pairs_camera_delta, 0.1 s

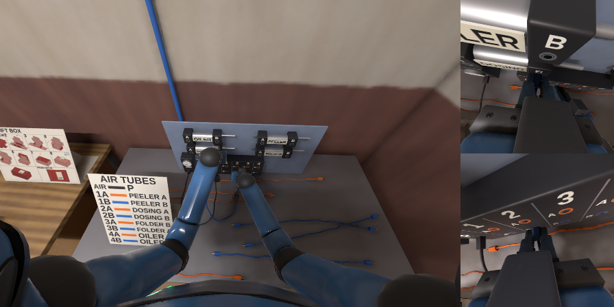R 37 111 959, -13 -5 99, 98 16 14, 16. L -59 11 843, 4 -3 100, 100 5 -4, 16. Base. Camera 1638, 0 -63 -78

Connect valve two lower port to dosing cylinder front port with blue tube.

R: position x=+0 y=-4 z=+4 rotation rx=-0.3 ry=+0.0 rz=+0.0 grip=-16 | L: position x=+0 y=-3 z=+3 rotation rx=-0.5 ry=+0.0 rz=+0.0 grip=-16 | base forward=+1 left=+0 turn_left=+0.0
